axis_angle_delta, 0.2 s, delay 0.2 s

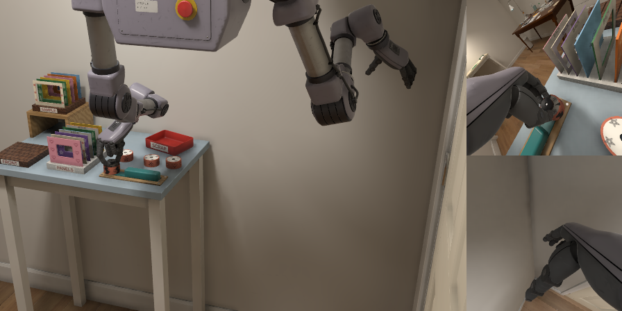R 536 -443 341, 46 15 -87, 13 -99 -10, 96, tips 15 -12 123, 26 105 124, 5 106 125, -16 106 122, -40 102 103. L 309 372 50, 0 0 -100, 82 -57 0, 23, tips 14 -28 124, 22 -67 125, 5 -64 125, -12 -43 56, -28 -40 50. Base. Camera -1211 -495 816, 88 27 -40, 29 -96 1

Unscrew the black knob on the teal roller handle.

right position: 0.0 0.0 0.0
left position: -0.1 -0.1 0.0; rotation: 0.00 0.00 -1.00 54.2; gripper: 3.5; thumb: 0.0 0.6 0.0; index: 0.0 -0.5 0.0; middle: 0.0 -0.9 0.0; ring: 0.0 0.3 0.8; little: 0.1 0.3 0.7
base: 0.0 0.0 0.0
